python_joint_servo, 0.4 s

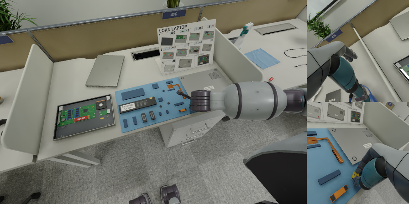R joints 58 70 -75 131 19 -92 126, 484 -362 778, 5 4 -100, 55 -84 -1, 3, tips 21 41 153, 24 75 155, 9 54 93. L joints 34 50 18 106 52 -88 2, 641 580 1021, 0 0 -100, -100 0 0, 119, tips 21 13 152, 30 -130 154, 6 -130 154. Torso joints 484. Base. Head -17 58. Camera 180 -20 1433, 51 -15 -85, -29 -96 0
right.servo_j([1.005, 1.224, -1.302, 2.285, 0.332, -1.606, 2.194])
right.gripper.move(0.003)
right.move_thumb(0.021, 0.041, 0.153)
right.move_index(0.024, 0.075, 0.155)
right.move_middle(0.009, 0.054, 0.093)
left.servo_j([0.596, 0.877, 0.306, 1.855, 0.913, -1.542, 0.031])
left.gripper.move(0.119)
left.move_thumb(0.021, 0.013, 0.152)
left.move_index(0.030, -0.130, 0.154)
left.move_middle(0.006, -0.130, 0.154)
torso.move(0.484)
base.move(0.000, 0.000, 0.000)
head.move(-0.290, 1.009)

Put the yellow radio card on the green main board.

right.servo_j([1.004, 1.224, -1.301, 2.285, 0.332, -1.606, 2.194])
right.gripper.move(0.001)
right.move_thumb(0.021, 0.044, 0.153)
right.move_index(0.024, 0.072, 0.155)
left.servo_j([0.597, 0.877, 0.305, 1.855, 0.913, -1.543, 0.031])
